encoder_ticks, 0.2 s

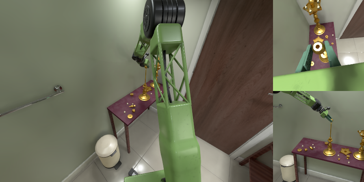R joints -3 31 95 116 -34 -87, 989 -73 1118, 55 -48 -68, -66 -75 0, 37. Torso joints 566. Base. Head -9 35. Camera 27 182 1504, 81 -12 -58, -15 -99 0
2012,2401,3125,3363,1655,1062,37,566,0,0,2048,1950,2452

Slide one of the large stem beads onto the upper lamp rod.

2012,2403,3128,3357,1657,1069,0,566,0,0,2048,1952,2452
